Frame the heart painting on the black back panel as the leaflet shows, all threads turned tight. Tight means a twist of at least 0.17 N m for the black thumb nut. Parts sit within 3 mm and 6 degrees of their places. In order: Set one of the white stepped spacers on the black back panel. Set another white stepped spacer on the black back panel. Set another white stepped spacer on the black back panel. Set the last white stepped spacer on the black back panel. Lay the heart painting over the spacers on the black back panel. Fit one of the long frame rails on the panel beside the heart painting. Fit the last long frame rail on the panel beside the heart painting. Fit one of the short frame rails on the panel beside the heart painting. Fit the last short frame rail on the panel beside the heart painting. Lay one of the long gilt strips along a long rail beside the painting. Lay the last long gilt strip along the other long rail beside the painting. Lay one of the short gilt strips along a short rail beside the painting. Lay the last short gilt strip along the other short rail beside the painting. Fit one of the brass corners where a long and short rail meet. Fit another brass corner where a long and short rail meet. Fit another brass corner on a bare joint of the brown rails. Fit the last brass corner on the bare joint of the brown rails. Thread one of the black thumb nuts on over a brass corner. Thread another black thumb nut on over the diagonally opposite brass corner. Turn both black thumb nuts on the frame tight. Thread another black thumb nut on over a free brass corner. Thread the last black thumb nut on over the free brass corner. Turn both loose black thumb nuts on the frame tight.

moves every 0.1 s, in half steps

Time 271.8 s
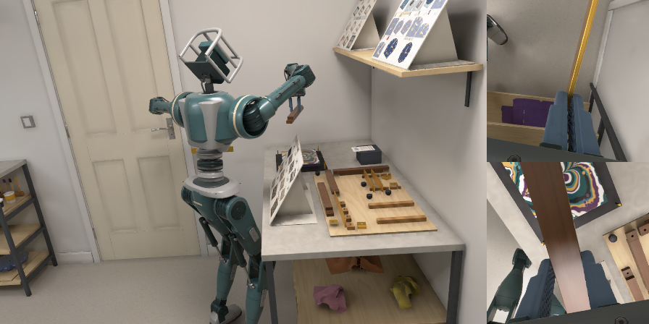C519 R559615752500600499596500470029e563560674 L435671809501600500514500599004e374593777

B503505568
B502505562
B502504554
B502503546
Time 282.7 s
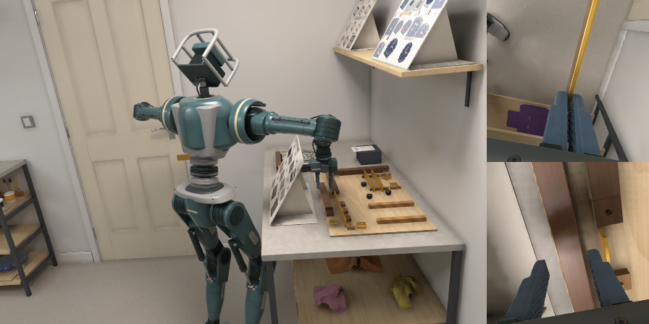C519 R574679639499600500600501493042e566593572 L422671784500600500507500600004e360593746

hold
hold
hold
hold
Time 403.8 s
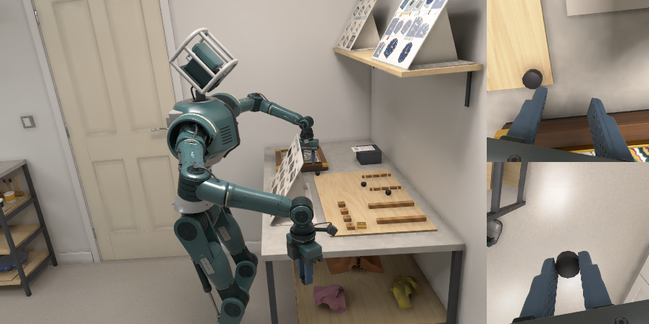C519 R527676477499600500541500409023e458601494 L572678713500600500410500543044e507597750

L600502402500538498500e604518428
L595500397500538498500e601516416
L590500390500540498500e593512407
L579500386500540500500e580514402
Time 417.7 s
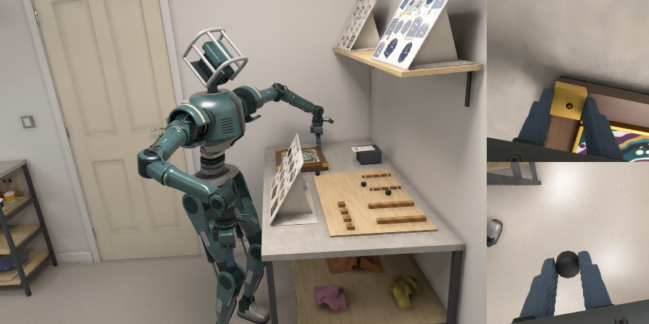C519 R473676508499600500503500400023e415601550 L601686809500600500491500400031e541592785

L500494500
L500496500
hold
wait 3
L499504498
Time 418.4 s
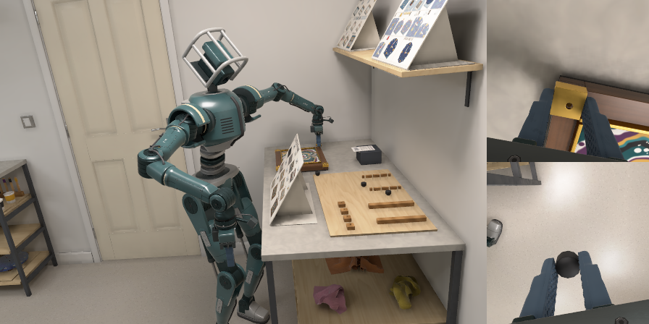C519 R473676508499600500503500400023e415601550 L601685809500600500491500400031e540592785

L499508498
L500508500
L499508503
L501510502
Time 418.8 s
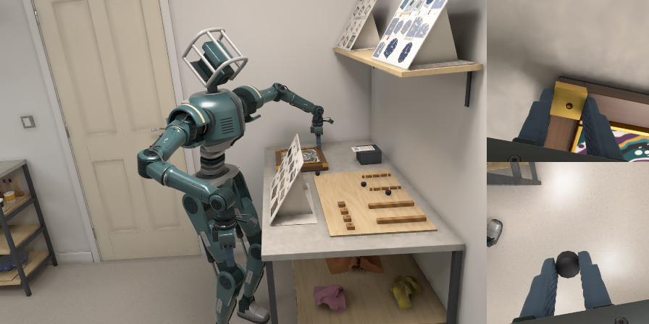C519 R473677508499600500503500400023e415601550 L601686809500600500491500400031e541592784

L500500500
hold
hold
hold
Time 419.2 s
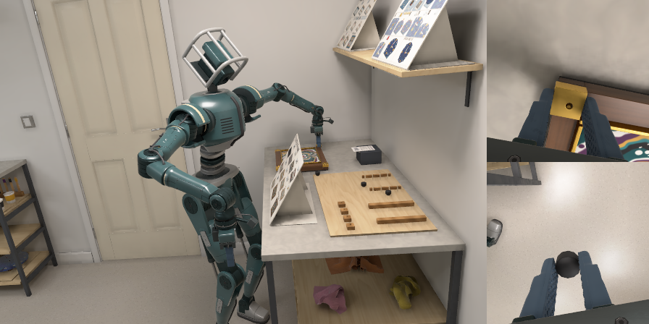C519 R473676508499600500503500400023e415601550 L601686809500600500491500400031e541592785

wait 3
L498498501
L498494501
hold
hold
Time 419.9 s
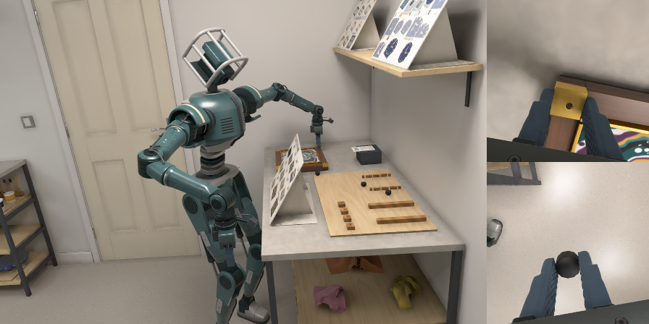C519 R473676508499600500503500400023e415601550 L601685809500600500491500400031e540592785

hold
hold
L503502501499500498500
L504506502
L504508502
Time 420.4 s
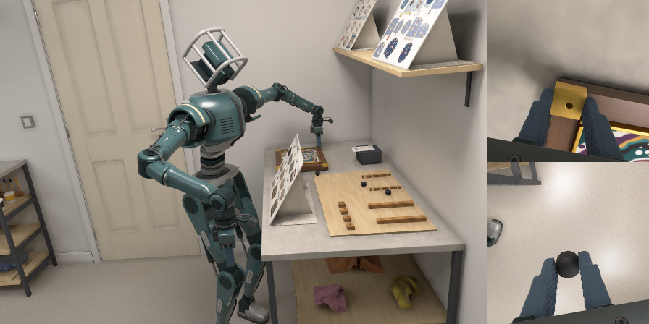C519 R473676508499600500503500400023e415601550 L601686809501600499491499400031e541592785

L501508502
L500500500
hold
hold
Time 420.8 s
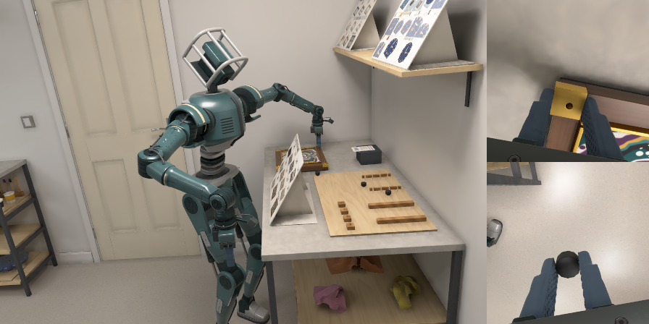C519 R473676508499600500503500400023e415601550 L602686809501600499491499400031e541592784

hold
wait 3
L499496498
L499494498
hold
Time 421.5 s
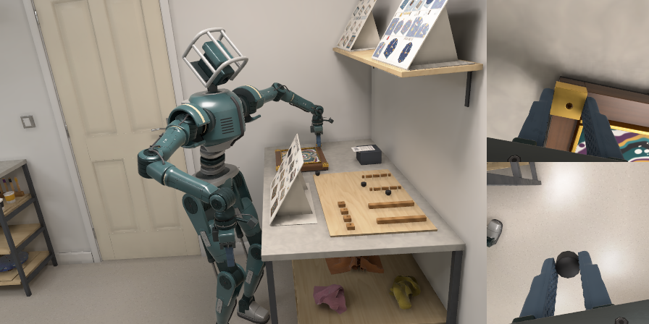C519 R473676508499600500503500400023e415601550 L601685809501600499491499400031e540592785

hold
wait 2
L498504501
L498508501
L498508501
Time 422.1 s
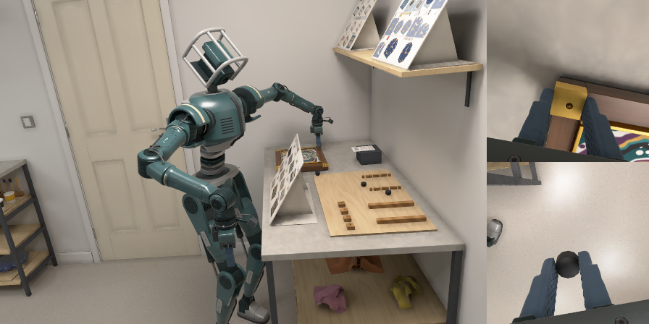C519 R473676508499600500503500400023e415601550 L601686809501600499491499400031e540592785

L500500500
hold
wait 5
L500498500
L498494501
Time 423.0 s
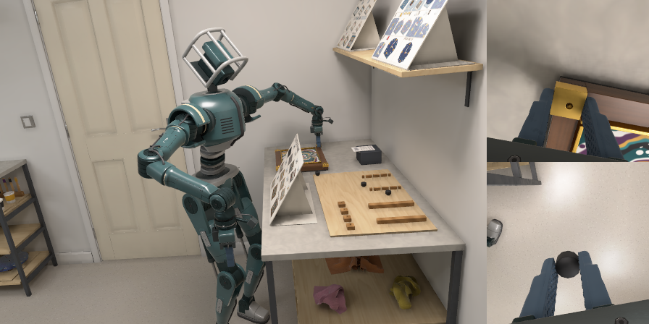C519 R473676508499600500503500400023e415601550 L601686809501600499491499400031e540592785

hold
hold
hold
L501500497
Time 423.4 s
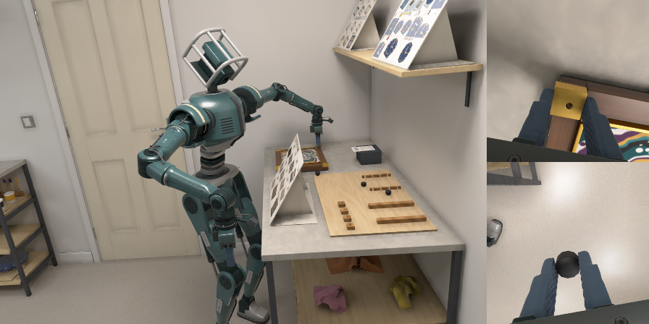C519 R473676508499600500503500400023e415601550 L601685809501600499491499400031e540592785

L499502496
L499504496
L499508498
L502510499
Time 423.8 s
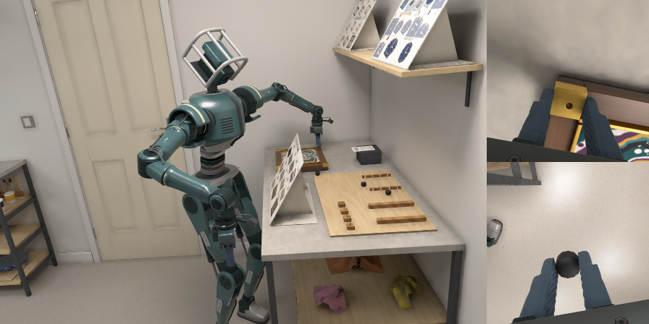C519 R473676508499600500503500400023e415601550 L601686809501600500491500400031e540592785

L500500500
hold
hold
hold
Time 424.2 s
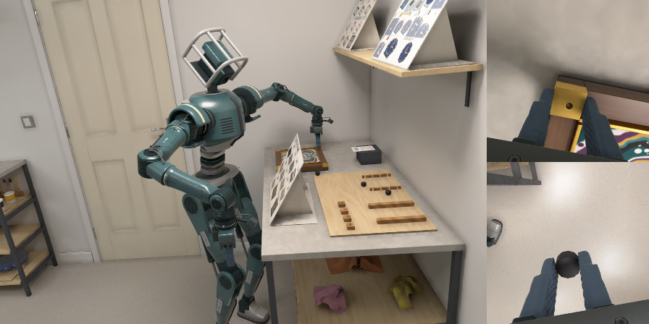C519 R473676508499600500503500400023e415601550 L601686809501600499491499400031e540592785

hold
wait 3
L500496500
hold
L500496500
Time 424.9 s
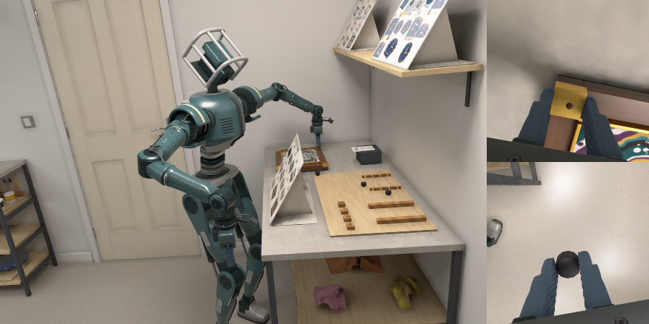C519 R473676508499600500503500400023e415601550 L601685809501600499491499400031e540592785

hold
hold
hold
L501502502
L503506501
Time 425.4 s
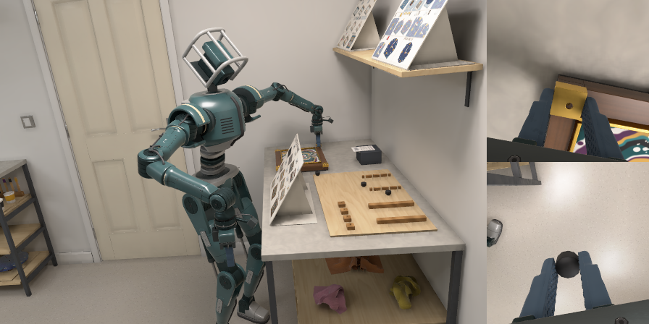C519 R473676508499600500503500400023e415601550 L601685809501600499491499400031e540592785

L503508501
L503508501
L503508501
L503510501502502499500
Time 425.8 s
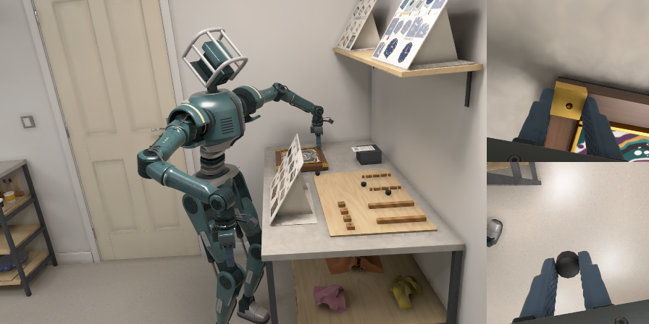C519 R473677508499600500503500400023e415601550 L601686809501600499491499400031e541592784

L500502500500500500500
L500502500500500500500
hold
hold
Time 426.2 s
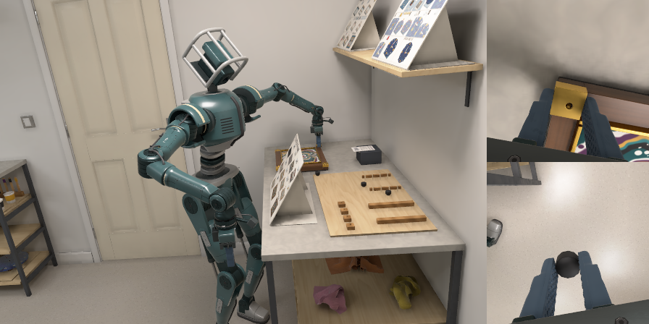C519 R473677508499600500503500400023e415601550 L601686809501600500491500400031e541592785

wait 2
L500500500
L500496500
L500494500
hold
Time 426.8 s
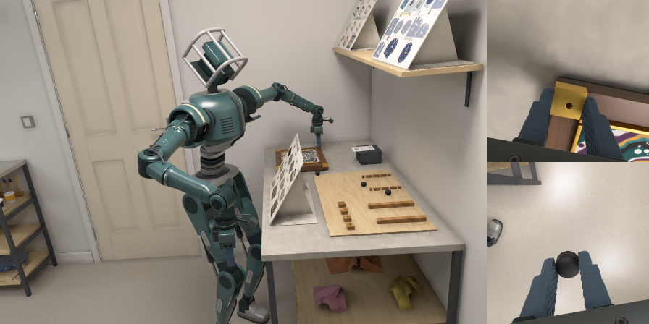C519 R473676508499600500503500400023e415601550 L601685809501600500491500400031e540592785

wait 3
L498502501
L497502502
hold
hold
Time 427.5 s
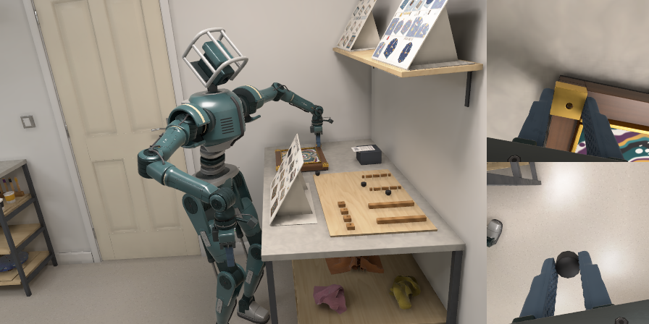C519 R473676508499600500503500400023e415601550 L601685809501600500491500400031e540592785

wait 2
L500504500
L500506500
L500506500
L501506502
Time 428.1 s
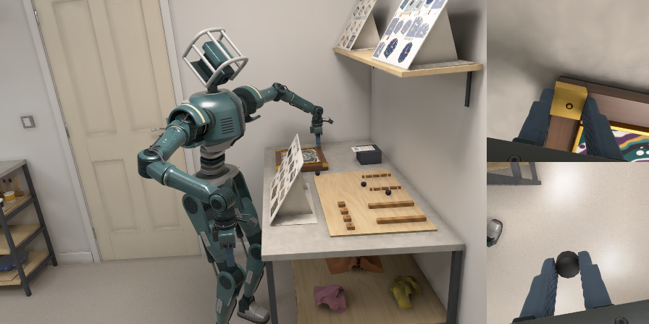C519 R473676508499600500503500400023e415601550 L601686809501600500491500400031e540592785

L501506502
hold
L500502500
hold
hold
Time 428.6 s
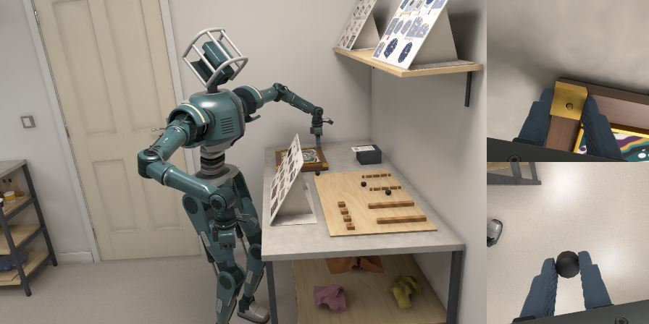C519 R473676508499600500503500400023e415601550 L601687809501600500491500400031e541592784

hold
L500500500500500500510
hold
hold
hold
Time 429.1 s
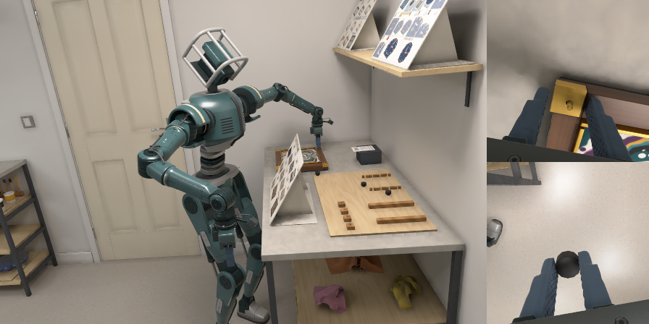C519 R473676508499600500503500400023e415601550 L601687809501600500491500400041e541592784

hold
hold
L501484487500504500500
L502468467500510500495
L507466432500520500500
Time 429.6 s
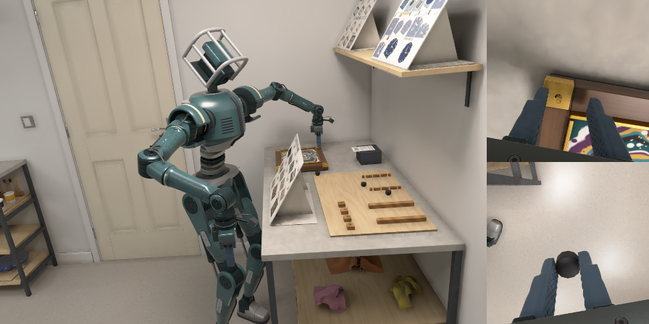C519 R473676508499600500503500400023e415601550 L601683805501600500486500401041e538591786

L515474401498528501500
L520486380498534501500
L518494374498538501500
L520500373500538500500
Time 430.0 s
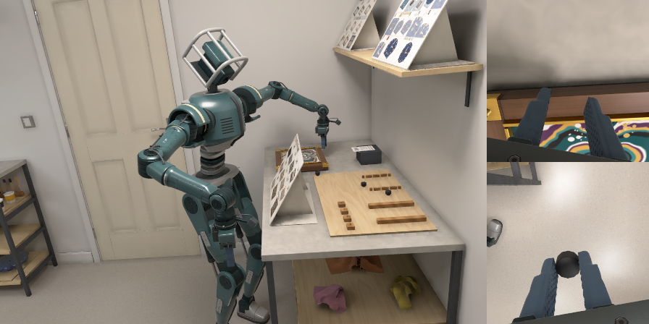C519 R473676508499600500503500400023e415601550 L605680779500600499461499408036e537589787

L523498371500538500500
L529492372502540499500
L536486372503542498500
L534490368502542499500
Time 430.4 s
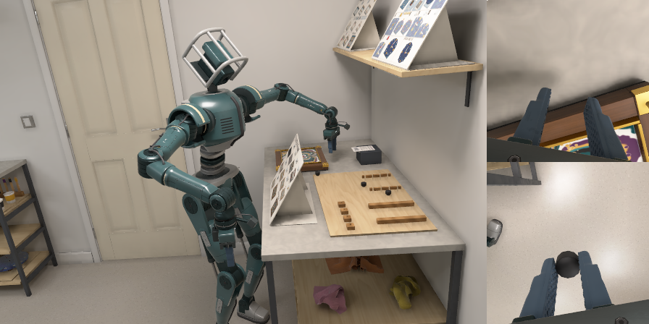C519 R473676508499600500503500400023e415601550 L611678752501600501436501423036e545592781

L527498366500540500500
L522502364498540501500e564514445
L522502364500540500500e565516432
L524500365500540500500e561514427
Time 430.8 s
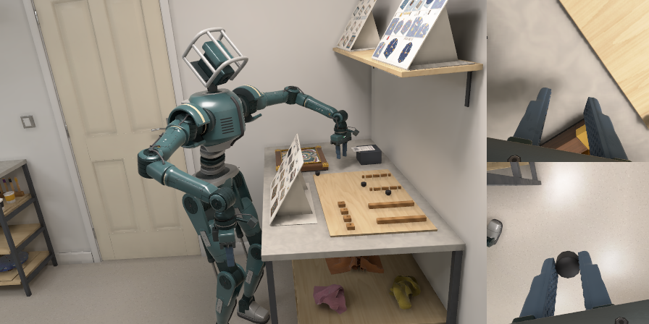C519 R473676508499600500503500400023e415601550 L616678723501600501416501446036e558596770

L520506366499538503500
L524502365500538500500
L522502364500540500500
L523502366500540500500
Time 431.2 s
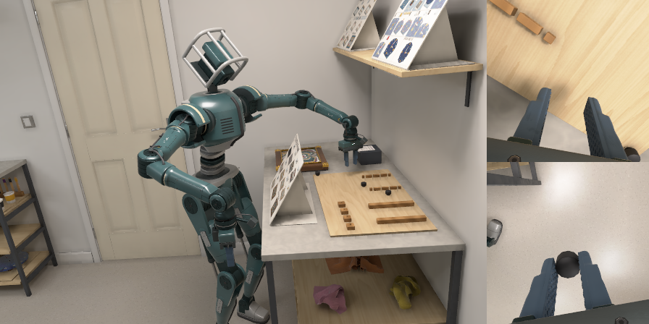C519 R473676508499600500503500400023e415601550 L620679694500600500404500472036e570600750

L522502369500538500500
L519506376500538500500
L517510387500534500500
L513516416499524498500
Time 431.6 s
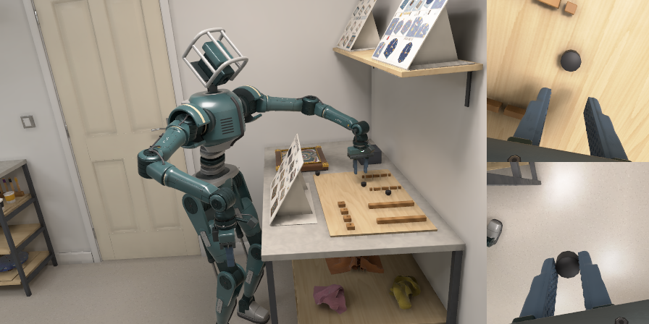C519 R473676508499600500503500400023e415601550 L624680669500600501400500498036e576604726

L511518444499516498500
L505514475499508498500
L502506492
hold
hold
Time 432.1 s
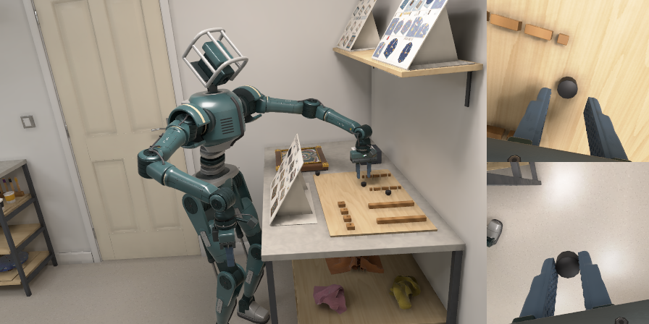C519 R473676508499600500503500400023e415601550 L624683664501600500400501503036e576606718

hold
hold
L500514500
L500528500498498501500
L502534499
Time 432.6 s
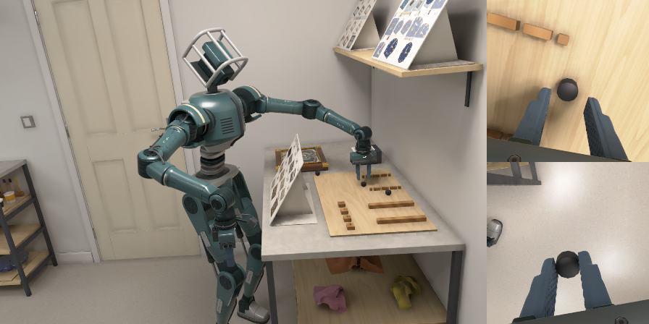C519 R473676508499600500503500400023e415601550 L624685664500600500400500502036e576607717

L502532499
L499526498
L500516500500498500500
L500508500
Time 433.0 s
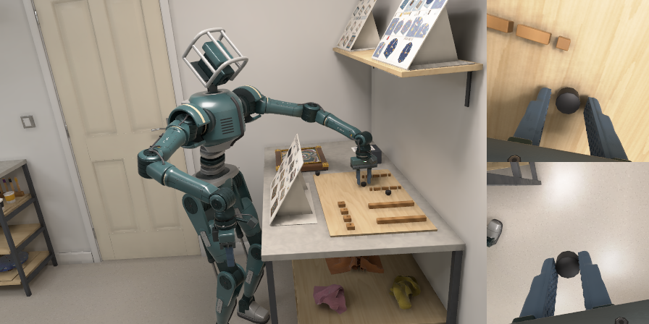C519 R473676508499600500503500400023e415601550 L625691663500600499400500501036e575610715

L500504500
hold
L500500500500500500477
L500500500
